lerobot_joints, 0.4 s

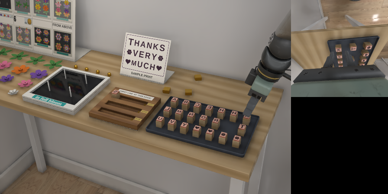R joints 33 17 -6 135 40 19 -77, 377 -216 62, 29 0 -96, -1 100 0, 35. Torso joints 471. Base. Camera 205 720 705, 40 -74 -55, -89 -45 -4
{"j1.pos": 33.1, "j2.pos": 16.5, "j3.pos": -6.0, "j4.pos": 135.4, "j5.pos": 40.4, "j6.pos": 19.2, "j7.pos": -76.6, "grip.pos": 32, "t1.pos": 470.9, "forward.pos": 0.0, "left.pos": 0.0, "turn_left.pos": 0.0}

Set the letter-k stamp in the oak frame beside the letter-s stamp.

{"j1.pos": 33.3, "j2.pos": 16.8, "j3.pos": -5.8, "j4.pos": 135.4, "j5.pos": 40.7, "j6.pos": 19.0, "j7.pos": -76.9, "grip.pos": 32, "t1.pos": 470.9, "forward.pos": 0.0, "left.pos": 0.1, "turn_left.pos": 0.0}
